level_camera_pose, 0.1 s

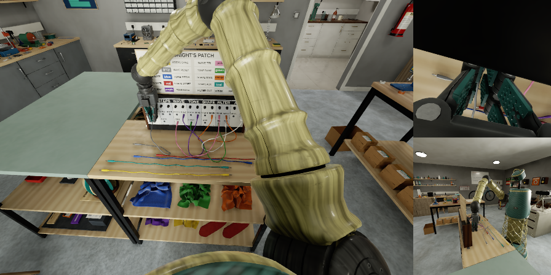R -277 502 755, 0 100 5, 100 0 -6, 8. Base. Head -37 40. Camera 622, 0 65 76, 100 0 0
R431625439500600505600500494008 B500500500 E500500

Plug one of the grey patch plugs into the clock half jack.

R431625439500600505600500494000
